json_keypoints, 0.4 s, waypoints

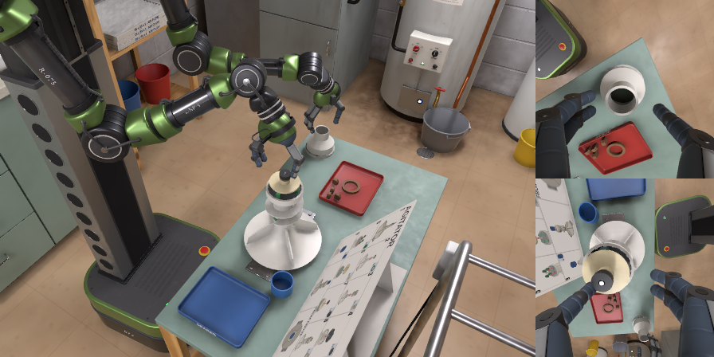R 528 1 1016, 0 0 -100, -99 12 0, 73, tips 0 -47 145, 12 43 146, -12 43 146. L 524 411 851, 0 0 -100, 66 75 0, 78, tips 0 48 145, 12 -47 146, -12 -47 147. Base. Camera 814 -681 1722, -29 64 -71, 91 41 0
{"right": {"points": [528.3, 0.3, 1135.7, 574.6, -5.2, 1015.7, 482.1, 6.4, 1015.6], "thumb": [0.0, -47.5, 145.3], "index": [11.5, 42.8, 146.3], "middle": [-11.5, 42.8, 146.3]}, "left": {"points": [524.6, 411.5, 970.6, 556.8, 447.8, 850.4, 491.9, 374.1, 850.8], "thumb": [0.0, 48.0, 145.2], "index": [11.5, -47.5, 146.5], "middle": [-11.5, -47.2, 146.5]}, "base": [0.0, 0.0, 0.000]}

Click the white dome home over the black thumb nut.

{"right": {"points": [503.4, -26.8, 1135.2, 547.3, -31.0, 1015.2, 459.6, -22.4, 1015.2], "thumb": [0.0, -41.9, 145.2], "index": [11.5, 42.4, 146.2], "middle": [-11.5, 43.2, 146.3]}, "left": {"points": [524.2, 410.4, 971.3, 556.3, 446.7, 851.1, 491.6, 373.2, 851.5], "thumb": [0.0, 47.9, 145.2], "index": [11.5, -47.7, 146.3], "middle": [-11.5, -46.7, 147.0]}, "base": [0.1, -0.1, -0.001]}
